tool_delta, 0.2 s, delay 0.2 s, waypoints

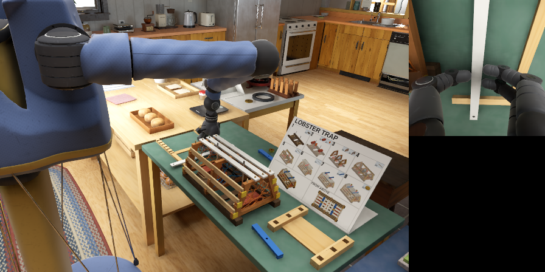R 38 776 1354, -2 100 2, -56 -3 83, 20, tips 0 -22 159, 15 21 160, -15 21 160. Camera 1575, 1 45 89, 100 -1 0

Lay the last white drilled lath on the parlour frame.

R506499502501500500490t500506500i500495500m500495500
